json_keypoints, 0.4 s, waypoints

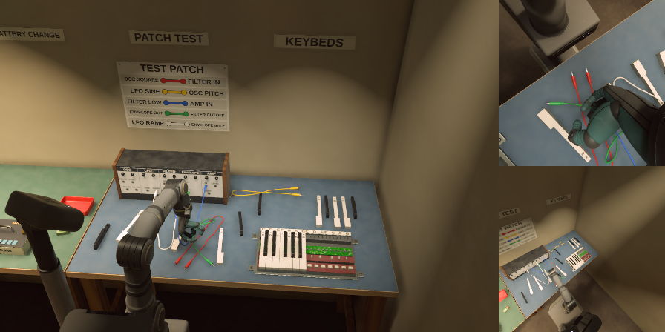R 371 -121 91, 4 -74 -67, -10 67 -74, 10, tips 14 23 91, 15 56 92, 5 36 62. Base. Camera -794 -384 1244, 81 6 -58, 7 -100 0
{"arm": {"points": [365.8, -32.6, 171.5, 372.6, -131.2, 101.7, 369.6, -110.8, 79.3], "thumb": [14.1, 23.1, 90.6], "index": [14.8, 56.1, 92.2], "middle": [5.3, 36.1, 61.8]}, "base": [0.0, 0.0, 0.000]}

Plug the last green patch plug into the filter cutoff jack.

{"arm": {"points": [354.2, -49.8, 156.9, 367.8, -135.9, 73.0, 345.6, -120.4, 59.0], "thumb": [14.2, 23.2, 90.6], "index": [14.8, 56.1, 92.3], "middle": [5.3, 36.2, 61.4]}}
